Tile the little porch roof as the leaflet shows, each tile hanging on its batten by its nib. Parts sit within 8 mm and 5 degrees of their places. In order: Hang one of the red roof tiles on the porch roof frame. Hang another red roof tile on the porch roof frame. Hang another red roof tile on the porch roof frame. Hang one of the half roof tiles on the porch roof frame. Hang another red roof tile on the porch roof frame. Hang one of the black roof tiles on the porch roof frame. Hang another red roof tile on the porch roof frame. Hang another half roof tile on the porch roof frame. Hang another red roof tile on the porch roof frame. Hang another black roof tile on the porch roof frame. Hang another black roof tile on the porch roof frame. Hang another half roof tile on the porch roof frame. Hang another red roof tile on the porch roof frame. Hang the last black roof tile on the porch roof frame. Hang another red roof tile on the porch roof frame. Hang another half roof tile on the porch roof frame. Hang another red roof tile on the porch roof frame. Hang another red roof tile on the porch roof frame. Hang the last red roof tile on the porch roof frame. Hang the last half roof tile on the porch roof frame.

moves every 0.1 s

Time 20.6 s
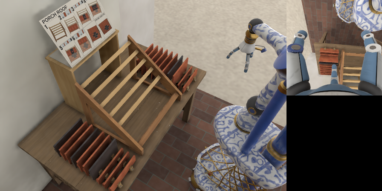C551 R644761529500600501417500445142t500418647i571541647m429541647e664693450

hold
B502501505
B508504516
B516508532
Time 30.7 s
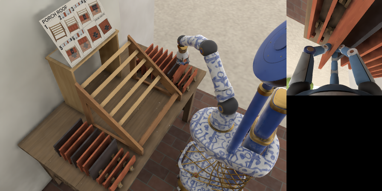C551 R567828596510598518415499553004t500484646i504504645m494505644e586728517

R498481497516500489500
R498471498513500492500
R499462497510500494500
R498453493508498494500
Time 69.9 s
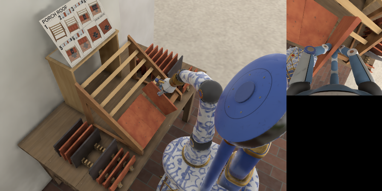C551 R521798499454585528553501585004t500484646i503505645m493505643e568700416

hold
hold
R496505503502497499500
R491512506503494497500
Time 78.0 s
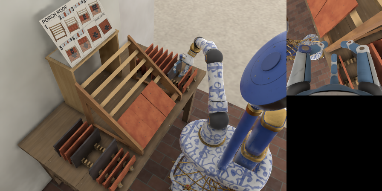C551 R557812554450574455482542589039t500472647i524514646m476514646e595734508

R500500500 B491449500
B492448501
B492448501
B491449501
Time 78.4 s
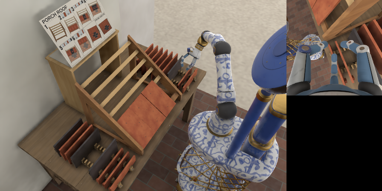C551 R570813568450574455482542589039t500472647i524514646m476514646e609734524

B491451500
B492453500
B492455500
B492457500
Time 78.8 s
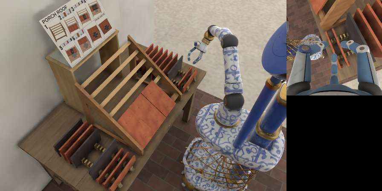C551 R584813584450574455482542589039t500472647i524514646m476514646e623734540

B493460500
B494464501
B495468501
B495472500
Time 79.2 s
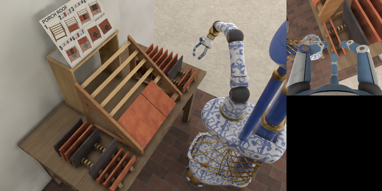C551 R594813596450574455482542589039t500472647i524514646m476514646e633734552

B496476500
B496480500
B497485500
B498491500
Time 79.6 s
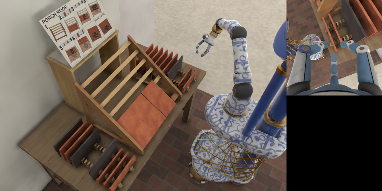C551 R602813604450574455482542589039t500472647i524514646m476514646e639734558

B500496500
hold
hold
hold
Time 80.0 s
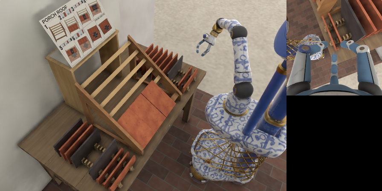C551 R602813605450574455482542589039t500472647i524514646m476514646e640734559

R497502495503497499500
R493505490506493498500
R488507485509489497500
R486509483510487496500
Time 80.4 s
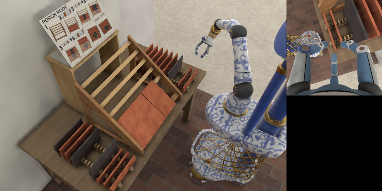C551 R600814602455577456476537590039t500472647i524514646m476514646e637731556

R485510481511485495500
R485510480512485495500
R484510480512485495500
R485510480512485495500
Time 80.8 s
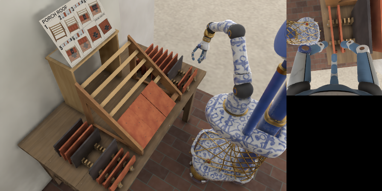C551 R594819593470588463457523587039t500472647i524514646m476514646e631724549

R485510480512485495500
R485510479512486495500
R485510480511486496500
R485510480511486496500
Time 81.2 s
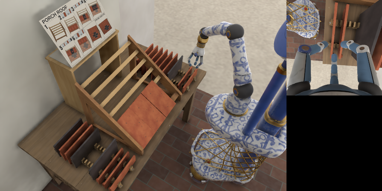C551 R588824585483595474440512579039t500472647i524514646m476514646e626718541

R485511480512485495500
R485511479512485495500
R485512479511485495500
R485513480511486496500
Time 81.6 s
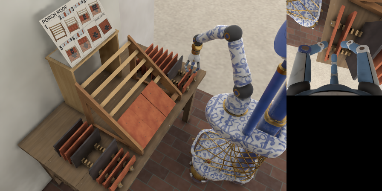C551 R582830576494599488425504566039t500472647i524514646m476514646e620715533

R487518482510488496500
R490522485508490497500
R493521491506493498500
R497516495503496499500
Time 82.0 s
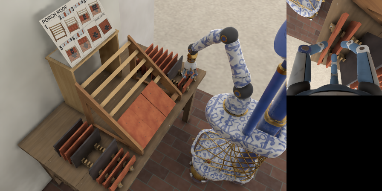C551 R577838571499600499416500554039t500472647i524514646m476514646e614716530

R499509498
hold
R500500500
hold
R502502502t500503500i498499500m502499500
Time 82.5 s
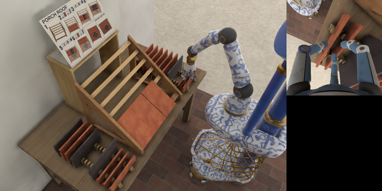C551 R577840570500600500415500553039t500472647i524514646m476514646e613716530

R508512510t500505500i496498500m504498500
R515523517t500505500
R514525516t500505500i496498500m504498500
R509519511t500505500i496498500m504497500
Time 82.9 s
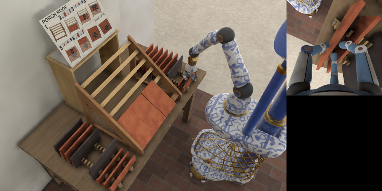C551 R582848575500600500415500553030t500478647i520512646m480512647e612721537

R504511505501500500500t500505500i496497500m504497500
R501504502t500505500i496497500m504497500
Rt500505500i496497500m504498500
Rt500500499i496498500m505498500
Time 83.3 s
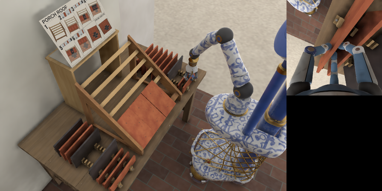C551 R582851577500600500415499553019t500484647i516509647m484509647e612723539

R500500500t500499500i496498500m501500500
Ri495497500
Ri495497500
Ri495497500
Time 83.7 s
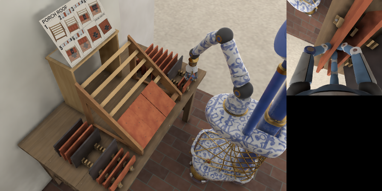C551 R582851577500600501415499553016t500482647i512507647m486509647e612723539

Ri495496500
Ri494496499
Rt500502499m501499499
Rt500514494i485490489m515491492
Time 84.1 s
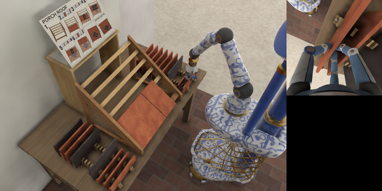C551 R582851577500600501415499553014t500482647i508506648m486509647e612723539

Rt500525486i473483476m528484480
Rt500532479i468478466m532481472
Ri471478469
Ri471478469
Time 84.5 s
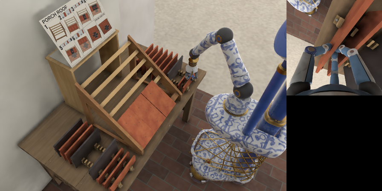C551 R582851577500600500415499553004t500485646i503505645m493506643e612723539

R500498500
R500492500
R500483499
R498472497501499499500
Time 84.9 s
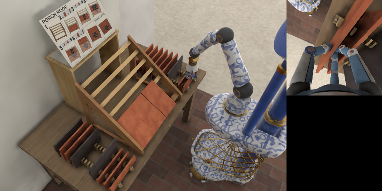C551 R582848577500600501415499553004t500485646i503505645m493506643e613721537

R495462495502497498500i471477470
R490455490505493495500
R486455485507489492500
R482462481508486491500
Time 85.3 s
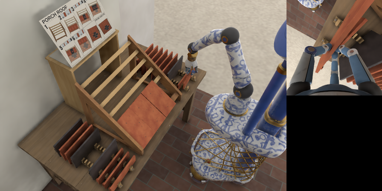C551 R579831573506600507410502544004t500485646i503505645m493506643e614713524

R481471480509485490500i472476470
R481481479509485490500
R481487479509485490500
R481492479509485490500
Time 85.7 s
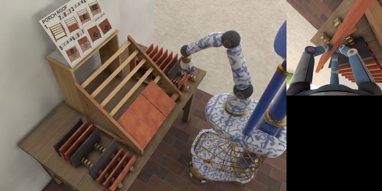C551 R571822564516596523404510525004t500485646i503505645m493505643e611710513

R481493479510485491500
R481494479510485491500
R481494479509485490500t499531479i473475470
R481495479509486490500
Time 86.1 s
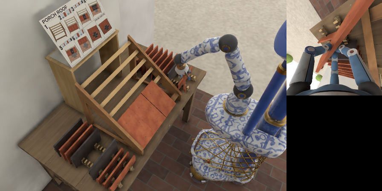C551 R565820557521590538402519508004t500485646i503505645m494505643e606710506

R482494479509485491500
R482494479509485491500
R482494480509485490500
R482495479509485490500
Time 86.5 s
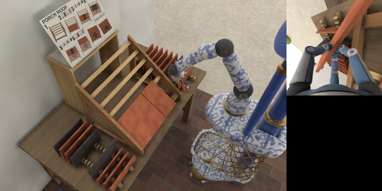C551 R556817548523579556407535488004t500485646i504505645m494506643e600713500

R483495479510485490500t499531479i474474470
R483494479510486491500
R482495479509486491500
R482496480509485491500t500530480i468479467
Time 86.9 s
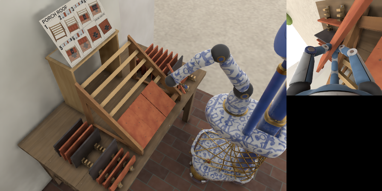C551 R548815539519568571417550475004t500485646i504505645m494505643e595716493

R482498481509485491500
R484507484508487492500
R486516488507490493500
R489518494504494496500
